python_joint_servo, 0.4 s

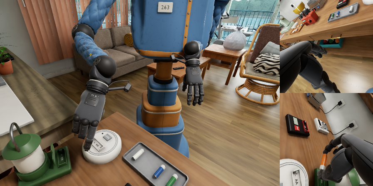R joints 29 34 -42 84 -2 -57 42, 582 -334 111, 17 -31 -94, 98 -3 18, 29, tips 17 15 123, 26 76 125, 6 45 64, -14 42 57. L joints -19 1 -35 117 -31 -68 34, 296 61 74, 0 0 -100, -100 0 0, 96, tips 17 13 122, 29 -106 123, 6 -107 125, -18 -107 121. Torso joints 476. Camera 897 -202 456, -85 5 -52, 5 100 2
right.servo_j([0.504, 0.597, -0.735, 1.471, -0.033, -0.998, 0.741])
right.gripper.move(0.029)
right.move_thumb(0.017, 0.015, 0.123)
right.move_index(0.026, 0.076, 0.125)
right.move_middle(0.006, 0.045, 0.064)
right.move_ring(-0.014, 0.042, 0.057)
left.servo_j([-0.335, 0.020, -0.612, 2.048, -0.544, -1.182, 0.595])
left.gripper.move(0.096)
left.move_thumb(0.017, 0.013, 0.122)
left.move_index(0.029, -0.106, 0.123)
left.move_middle(0.006, -0.107, 0.125)
left.move_ring(-0.018, -0.107, 0.121)
torso.move(0.476)

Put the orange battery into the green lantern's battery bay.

right.servo_j([0.507, 0.737, -0.808, 1.408, 0.051, -0.744, 0.533])
right.gripper.move(0.013)
right.move_thumb(0.019, 0.027, 0.122)
right.move_index(0.025, 0.065, 0.123)
right.move_ring(-0.013, 0.042, 0.057)
